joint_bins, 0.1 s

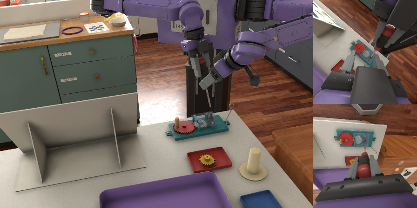R joints 104 10 86 106 -58 -84 68, 366 119 233, 7 25 -97, -79 60 10, 30. L joints 105 65 74 108 -20 -87 -50, 435 167 236, -23 -62 -75, -94 34 1, 55. Torso joints 772. Base. Camera 1338 429 730, -76 -39 -52, -43 90 -6

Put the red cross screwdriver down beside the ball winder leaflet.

127 135 126 134 118 140 146 55 128 128 128 128 128 128 128 148 128 128 128 128
